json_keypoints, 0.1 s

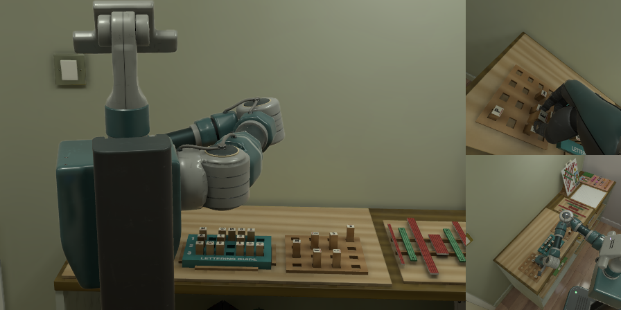R 462 -7 117, 0 0 -100, 95 -31 0, 5, tips 15 32 124, 16 60 125, 7 44 66, -10 41 59, -22 40 53. Base. Camera -1240 45 830, 94 -17 -31, -17 -98 0
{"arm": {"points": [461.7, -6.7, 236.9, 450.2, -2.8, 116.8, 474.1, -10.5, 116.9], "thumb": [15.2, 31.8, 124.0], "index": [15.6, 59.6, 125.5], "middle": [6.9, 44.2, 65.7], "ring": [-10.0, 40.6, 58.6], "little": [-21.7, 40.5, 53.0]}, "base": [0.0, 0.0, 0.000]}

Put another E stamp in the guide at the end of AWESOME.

{"arm": {"points": [461.7, -60.3, 241.1, 453.6, -55.7, 121.1, 470.1, -67.0, 121.2], "thumb": [15.9, 45.0, 120.2], "index": [17.5, 47.3, 121.3], "middle": [6.9, 44.1, 63.2], "ring": [-10.0, 41.2, 57.4], "little": [-21.6, 41.2, 51.3]}, "base": [0.0, 0.1, 0.000]}
